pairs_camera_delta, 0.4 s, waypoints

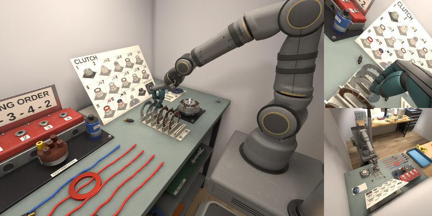R -17 -17 715, -4 86 50, -82 -32 48, 0, tips 13 34 104, 14 44 106, 5 36 61. Base. Camera 452, 3 -86 -51

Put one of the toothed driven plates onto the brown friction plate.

position x=+1 y=-23 z=-13 thumb thumb_x=+1 thumb_y=+9 thumb_z=-4 index index_x=+2 index_y=-9 index_z=-4 middle middle_x=+0 middle_y=+0 middle_z=-4
